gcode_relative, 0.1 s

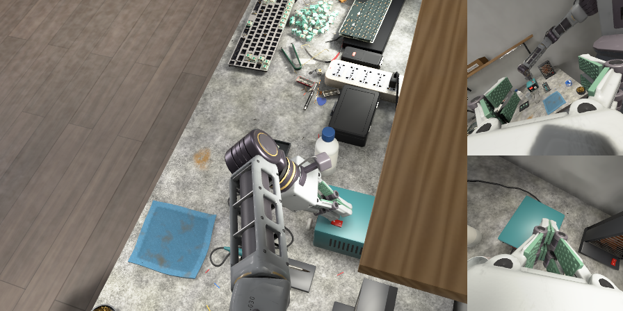R 612 -602 131, 14 -67 -73, -98 -20 -1, 0. L 458 80 397, -22 -97 -7, -95 23 -20, 112. Camera 105 -651 1032, 52 26 -81, 34 -94 -9

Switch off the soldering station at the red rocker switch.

T1 G91 G1 X0.4 Y0.1 Z-4.7
